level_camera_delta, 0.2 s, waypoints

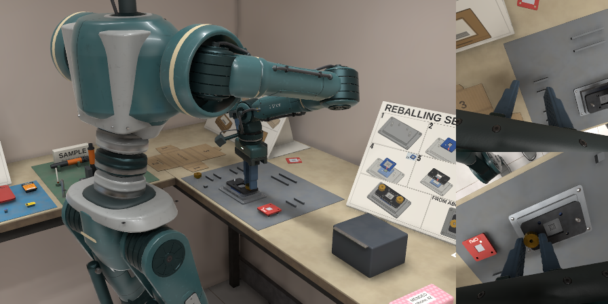R 52 592 1315, 0 100 -1, -39 1 92, 23. L 31 523 1543, 19 98 0, 5 -1 -100, 40. Base. Camera 638, -1 35 93, 100 2 0

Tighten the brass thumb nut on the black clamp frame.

R498501501500553500495 L500500500 B500500500
